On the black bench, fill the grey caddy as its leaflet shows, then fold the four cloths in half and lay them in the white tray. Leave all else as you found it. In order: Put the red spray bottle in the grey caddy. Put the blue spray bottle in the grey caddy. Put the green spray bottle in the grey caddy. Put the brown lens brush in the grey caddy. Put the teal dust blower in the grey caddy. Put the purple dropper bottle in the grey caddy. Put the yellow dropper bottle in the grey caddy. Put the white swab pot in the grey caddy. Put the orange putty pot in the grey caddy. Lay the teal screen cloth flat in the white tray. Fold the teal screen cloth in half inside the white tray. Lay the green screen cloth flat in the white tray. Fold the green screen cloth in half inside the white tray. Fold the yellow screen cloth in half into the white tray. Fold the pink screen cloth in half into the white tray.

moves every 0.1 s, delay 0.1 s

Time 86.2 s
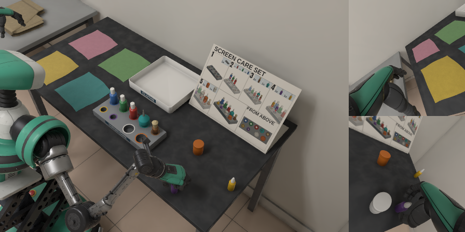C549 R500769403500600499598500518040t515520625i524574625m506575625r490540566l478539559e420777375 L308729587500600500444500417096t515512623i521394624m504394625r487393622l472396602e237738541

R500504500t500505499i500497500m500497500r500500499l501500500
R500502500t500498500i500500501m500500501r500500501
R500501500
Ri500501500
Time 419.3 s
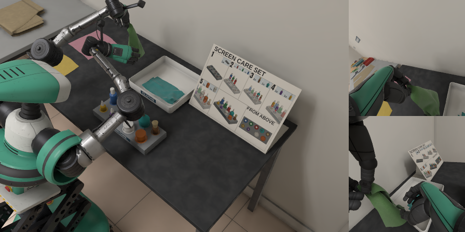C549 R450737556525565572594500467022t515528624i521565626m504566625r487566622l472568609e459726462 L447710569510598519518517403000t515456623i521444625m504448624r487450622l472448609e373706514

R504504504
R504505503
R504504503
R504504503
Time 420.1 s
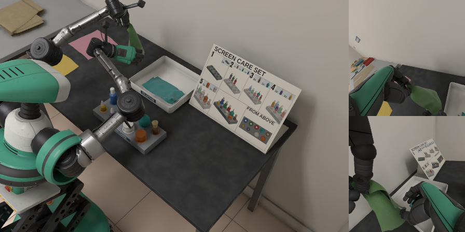C549 R453741560525564572594500467022t515528624i521565626m504566625r487566622l472568609e459728462 L447709569510598519518517403000t515456623i521444625m504448624r487450622l472448609e372705515

R502502501
R500501501
R500500500
hold
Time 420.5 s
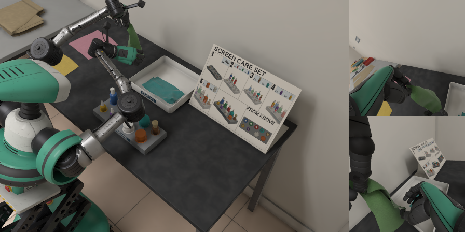C549 R454742560526564572594500467022t515528624i521565626m504566625r487566622l472568609e459728462 L447709569510598519518517403000t515456623i521444625m504448624r487450622l472448609e372705515

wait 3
R500500501t500502500i500497500r500496500l500495500
R501500502t500506499i500495499m500498500r500494500l500493500
R501501502t500503500i500497500m500496500r500497500l501497500
R501501502t500503499i500497499m500498499r500496500l501496500
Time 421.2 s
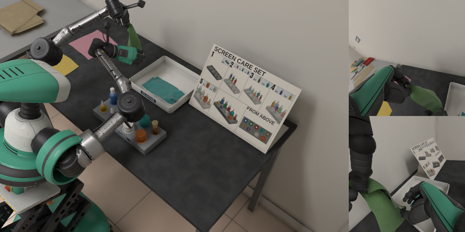C549 R455742561526564572594500467019t515530624i521563625m504565625r487562622l472564609e459729462 L447709569510598519518517403000t515456623i521444625m504448624r487450622l472448609e372705515

Rt500499501i500501500m500498500r500501500l500501500
Rt500502500i500498500r500497500l500497500
Rt500506498i500496499m500498500r500497500l500497500
Rt500502500i500498500m500497500r500499500l500499500
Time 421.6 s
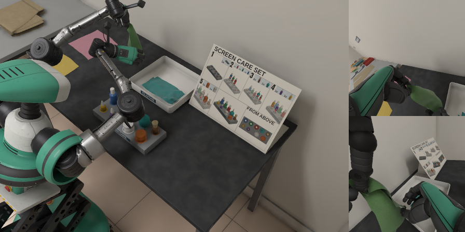C549 R455742561525564572594500467013t515533624i521561625m504562625r487560622l472561610e458729463 L447709569510598519518517403000t515456623i521444625m504448624r487450622l472448609e372705515

R499499500t500502500m500499500r500498500l500498500
Rt500497502m500499501r500502500l500502500
Rt500501500i500499500m500499500r500498500l500498500
Rt501506498i500496499m500497499r500496500l500496500
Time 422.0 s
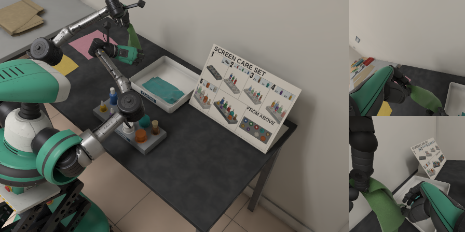C549 R455742562526564572594500467010t515534624i521559625m504560626r487559622l472560610e458729463 L447709569510598519518517403000t515456623i521444625m504448624r487450622l472448609e372705515

Rt500501500i500501500m500499500r500498500l500498500
R499500500t500504500i500499500m500499500r500497500l500498500
Rt500507498i499497499m500498499
Rt499499501i500499501m500498500r500502500l500502500
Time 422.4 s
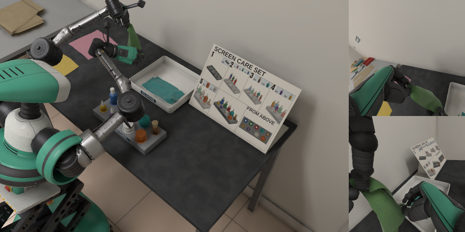C549 R455742562525564572594500467005t516539624i521558625m504559625r487555622l472557610e458729463 L447709569510598519518517403000t515456623i521444625m504448624r487450622l472448609e372705515

Rt500499500i500501500m500499500r500499500l500499500
Rt500503499i500498499m500499500l500498500
Rt500498500i500499500r500502500l500502500
Rt500499501m500498500r500497500l501497500
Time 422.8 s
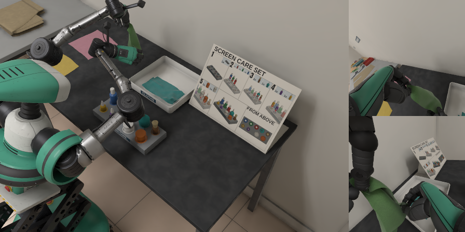C549 R455742562526564572594500467000t515541623i521556624m504557625r487554622l472556610e458729463 L447709569510598519518517403000t515456623i521444625m504448624r487450622l472448609e372705515

Rt500500502i500498501m500496501r500494500l501494500
Rt500502501i500496501r500494500
Rt500505500i500495500m500495500r501495499l500495499
Rt500506500i500493499m500494500
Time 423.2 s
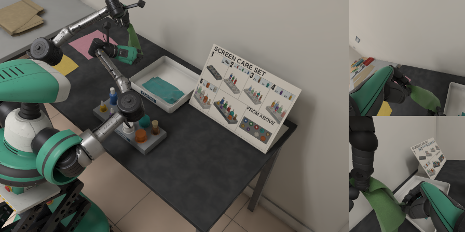C549 R455742562526564572594500467000t515540625i521555626m504553626r487550622l473552610e458729463 L447709569510598519518517403000t515456623i521444625m504448624r487450622l472448609e372705515

Ri500492498m500494500
Rt500505498i500495498m500499499r500499500
Rt501511496i499491497m501497498
Rt501519494i498488495m501494497
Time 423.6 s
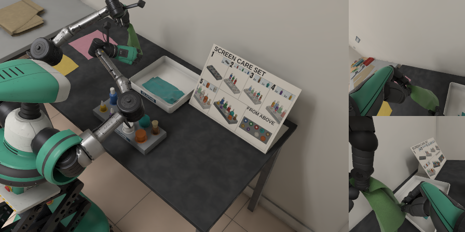C549 R455742562525564572594500467000t515539626i522552626m504549626r488547621l472549609e458729463 L447709569510598519518517403000t515456623i521444625m504448624r487450622l472448609e372705515

Rt502523493i498487495
hold
hold
hold
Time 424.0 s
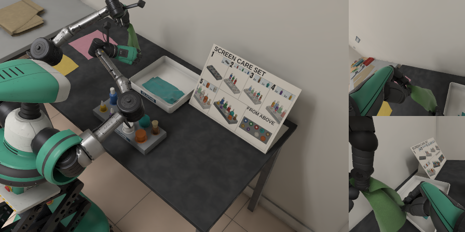C549 R455742562525564572594500467000t514540626i521552626m504548626r488547621l472549609e458729463 L447709569510598519518517403000t515456623i521444625m504448624r487450622l472448609e372705515

hold
hold
hold
hold
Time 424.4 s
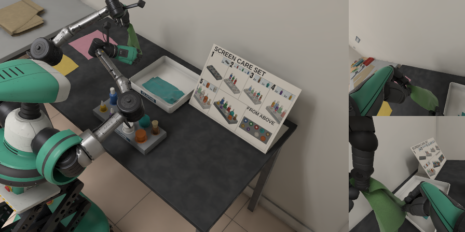C549 R455742562526564572594500467000t514540626i521552626m504548626r488547621l472549609e458729463 L447709569510598519518517403000t515456623i521444625m504448624r487450622l472448609e372705515

hold
hold
hold
hold
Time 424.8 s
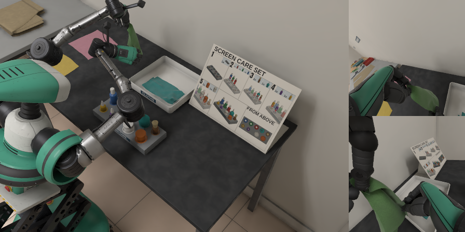C549 R455742562525564572594500467000t514540626i521552626m504548626r488547621l472549609e458729463 L447709569510598519518517403000t515456623i521444625m504448624r487450622l472448609e372705515

hold
hold
hold
hold
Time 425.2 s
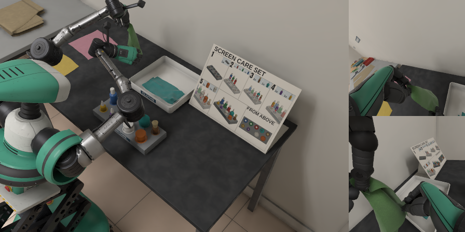C549 R455742562526564572594500467000t514540626i521552626m504548626r488547621l472549609e458729463 L447709569510598519518517403000t515456623i521444625m504448624r487450622l472448609e372705515

hold
hold
hold
hold
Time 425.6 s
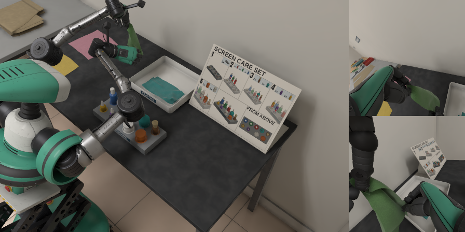C549 R455742562526564572594500467000t514540626i521552626m504548626r488547621l472549609e458729463 L447709569510598519518517403000t515456623i521444625m504448624r487450622l472448609e372705515

hold
hold
hold
hold
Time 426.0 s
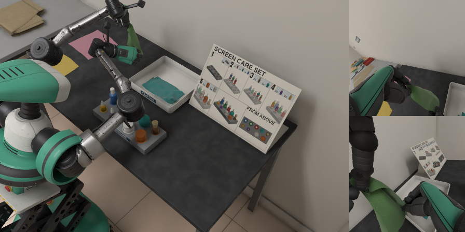C549 R455742562526564572594500467000t514540626i521552626m504548626r488547621l472549609e458729463 L447709569510598519518517403000t515456623i521444625m504448624r487450622l472448609e372705515

hold
hold
hold
hold
